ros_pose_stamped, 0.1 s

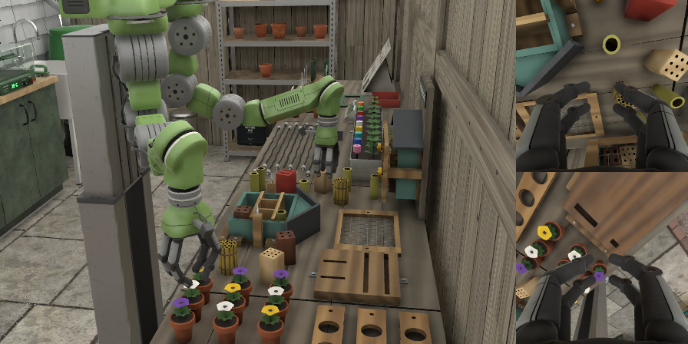R 293 -573 208, 1 1 -100, -71 -70 -1, 20, tips 19 -18 147, 18 18 147, -18 18 146, -18 -18 147. L 488 218 129, -1 -1 -100, 18 98 -1, 35, tips 18 26 147, 18 -25 147, -18 -26 147, -18 26 146. Base. Camera 609 -1493 771, -18 92 -35, 98 18 -3
right_pose: {position: {x: 0.2928, y: -0.5732, z: 0.2077}, orientation: {x: -0.923, y: 0.384, z: -0.002, w: 0.004}}
right_gripper: {position: 0.0198}
right_thumb: {thumb_x: 0.0188, thumb_y: -0.0181, thumb_z: 0.1468}
right_index: {index_x: 0.0184, index_y: 0.0177, index_z: 0.1465}
right_middle: {middle_x: -0.0184, middle_y: 0.0178, middle_z: 0.1465}
right_ring: {ring_x: -0.0184, ring_y: -0.0179, ring_z: 0.1466}
left_pose: {position: {x: 0.4885, y: 0.2176, z: 0.1289}, orientation: {x: -0.090, y: -0.996, z: 0.005, w: 0.004}}
left_gripper: {position: 0.0346}
left_thumb: {thumb_x: 0.0184, thumb_y: 0.0257, thumb_z: 0.1466}
left_index: {index_x: 0.0184, index_y: -0.0249, index_z: 0.1467}
left_middle: {middle_x: -0.0184, middle_y: -0.0257, middle_z: 0.1466}
left_ring: {ring_x: -0.0184, ring_y: 0.0255, ring_z: 0.1465}
base: {forward: 0.0000, left: 0.0000, turn_left: 0.000}

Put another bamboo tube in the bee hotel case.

right_pose: {position: {x: 0.2925, y: -0.5734, z: 0.2077}, orientation: {x: -0.923, y: 0.384, z: -0.002, w: 0.004}}
right_gripper: {position: 0.0201}
right_thumb: {thumb_x: 0.0188, thumb_y: -0.0183, thumb_z: 0.1469}
right_index: {index_x: 0.0184, index_y: 0.0180, index_z: 0.1466}
right_middle: {middle_x: -0.0184, middle_y: 0.0181, middle_z: 0.1466}
right_ring: {ring_x: -0.0184, ring_y: -0.0184, ring_z: 0.1466}
left_pose: {position: {x: 0.5129, y: 0.2644, z: 0.1294}, orientation: {x: -0.107, y: -0.994, z: 0.000, w: 0.000}}
left_gripper: {position: 0.0347}
left_thumb: {thumb_x: 0.0184, thumb_y: 0.0250, thumb_z: 0.1470}
left_index: {index_x: 0.0184, index_y: -0.0252, index_z: 0.1468}
left_middle: {middle_x: -0.0184, middle_y: -0.0256, middle_z: 0.1467}
left_ring: {ring_x: -0.0184, ring_y: 0.0263, ring_z: 0.1468}
